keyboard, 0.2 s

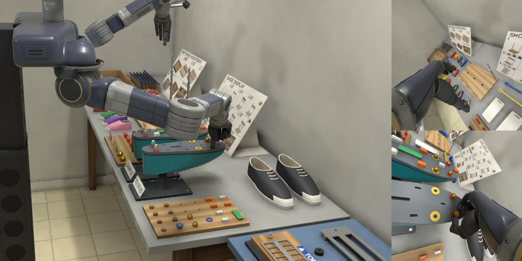R 98 598 1528, 1 100 4, 16 -4 99, 10, tips 17 29 106, 18 65 108, 7 44 74, -10 40 65, -22 39 59. L -115 325 2089, 0 100 0, -1 0 -100, 96, tips 15 12 123, 21 -106 124, 4 -106 125, -13 -107 122, -28 -104 102. Base. Camera 753, 2 33 94, 100 -6 0

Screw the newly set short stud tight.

R> w1 q18 x1
